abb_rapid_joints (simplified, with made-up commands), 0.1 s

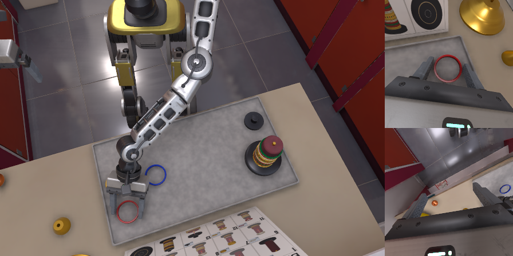R joints -14 131 21 116 -53 76 -146, 360 -299 1091, 0 0 -100, 0 100 0, 110. L joints 71 -5 -94 40 40 -42 -122, 674 -42 843, 70 -13 -71, -19 -98 0, 71. Torso joints 416. Base. Camera 794 137 1738, -39 2 -92, 4 100 1
T_ROB_R: MoveAbsJ [-14.1,131.0,20.7,115.8,-52.7,75.6,-146.3], v10, fine, tool0;
T_ROB_R: g_MoveTo 110.0;
T_ROB_L: MoveAbsJ [71.0,-5.3,-94.1,39.8,40.4,-42.3,-121.7], v10, fine, tool0;
T_ROB_L: g_MoveTo 70.9;
Set_torso [416.2];
Set_base [0.0,0.0,0.0];

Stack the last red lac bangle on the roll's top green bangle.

T_ROB_L: g_MoveTo 63.0;
Set_base [-0.2,-0.1,0.0];
